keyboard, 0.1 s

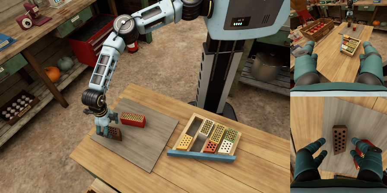R -259 728 435, 0 100 0, 29 0 96, 61, tips 19 -39 131, 19 38 131, -19 40 131, -19 -39 131. L 493 484 301, -93 36 -5, -1 12 99, 112, tips 19 66 131, 19 -66 131, -19 -66 131, -19 66 131. Base. Camera 824, -10 76 64, 99 13 0

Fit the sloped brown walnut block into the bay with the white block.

R> d1 f7 w1
